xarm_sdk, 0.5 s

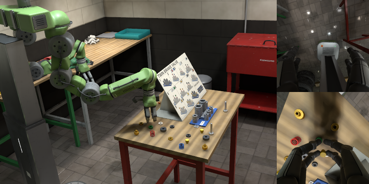R 383 -458 51, 0 1 -100, 61 80 0, 4, tips 19 -11 145, 18 9 145, -18 15 146, -18 -15 146. L 370 116 128, 0 0 -100, 0 -100 0, 126, tips 18 74 147, 18 -74 147, -18 -74 147, -18 74 147. Base. Camera -654 -1503 882, 62 67 -41, 71 -70 -9
right.set_servo_cartesian([383.2, -457.7, 50.8, 179.8, -0.3, 142.7])
right.set_gripper_position(27)
right.move_thumb(18.6, -10.7, 144.8)
right.move_index(18.4, 9.3, 144.6)
right.move_middle(-18.4, 15.2, 145.9)
right.move_ring(-18.4, -14.7, 146.2)
left.set_servo_cartesian([370.1, 116.4, 127.6, 180.0, 0.0, 0.0])
left.set_gripper_position(850)
left.move_thumb(18.4, 74.0, 146.6)
left.move_index(18.4, -74.1, 146.5)
left.move_middle(-18.4, -74.1, 146.5)
left.move_ring(-18.4, 74.1, 146.5)
base.move(0.0, 0.0, 0.0)

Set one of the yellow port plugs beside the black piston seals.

right.set_servo_cartesian([400.4, -577.1, 52.2, 180.3, -0.2, 117.4])
right.set_gripper_position(0)
right.move_thumb(18.6, -8.7, 143.7)
right.move_index(18.4, 6.6, 143.1)
right.move_middle(-18.4, 7.3, 142.6)
right.move_ring(-18.4, -6.1, 143.0)
left.set_servo_cartesian([370.7, 115.6, 127.4, 180.0, 0.0, 0.0])
base.move(0.0, 0.1, 0.0)
